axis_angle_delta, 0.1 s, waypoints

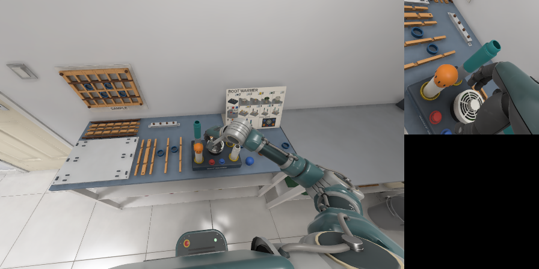R 490 -95 244, 0 0 -100, 88 48 0, 65, tips 15 7 124, 24 87 126, 6 87 125, -10 40 64, -22 40 58. Base. Camera 128 -11 787, 62 -6 -78, -9 -100 0

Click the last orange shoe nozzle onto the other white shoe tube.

position: -1.1 -4.7 -0.8; rotation: 0.03 0.12 0.99 1.6; gripper: 6.4; thumb: -0.1 -0.1 0.0; index: 0.0 0.1 0.0; middle: 0.0 0.0 0.0; ring: 0.0 0.0 0.1; little: 0.0 0.0 0.2
base: 0.0 0.1 0.0
